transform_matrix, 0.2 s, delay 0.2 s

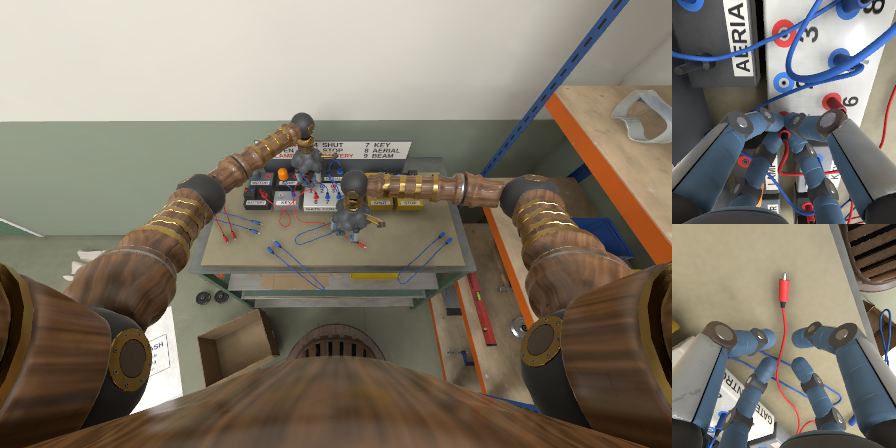R 543 -54 98, 1 0 -100, -26 97 0, 33, tips 0 -26 179, 26 0 178, 0 26 179, -26 0 178. L 792 110 90, -5 -1 -100, -70 -71 4, 7, tips 0 13 179, 12 0 179, -1 -14 180, -14 1 179. Base. Head 0 60. Camera 104 0 918, 50 0 -87, 0 -100 0
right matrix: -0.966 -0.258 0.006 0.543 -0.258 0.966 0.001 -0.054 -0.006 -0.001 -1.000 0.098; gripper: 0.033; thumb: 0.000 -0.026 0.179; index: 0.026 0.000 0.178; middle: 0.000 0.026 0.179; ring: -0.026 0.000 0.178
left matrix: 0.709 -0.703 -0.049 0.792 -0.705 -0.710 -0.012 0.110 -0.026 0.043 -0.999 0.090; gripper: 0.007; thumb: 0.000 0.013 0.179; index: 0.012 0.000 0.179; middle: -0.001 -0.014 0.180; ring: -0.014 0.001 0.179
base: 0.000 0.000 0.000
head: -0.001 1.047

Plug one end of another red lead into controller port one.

right matrix: -0.966 -0.258 0.005 0.543 -0.258 0.966 0.001 -0.054 -0.005 0.000 -1.000 0.098; thumb: 0.000 -0.027 0.179
left matrix: 0.709 -0.704 -0.048 0.792 -0.705 -0.709 -0.013 0.111 -0.025 0.043 -0.999 0.085; gripper: 0.000; thumb: 0.000 -0.010 0.164; index: -0.020 0.000 0.155; middle: 0.000 0.020 0.155; ring: 0.020 0.000 0.155
base: 0.000 0.000 -0.001
head: 0.001 1.048
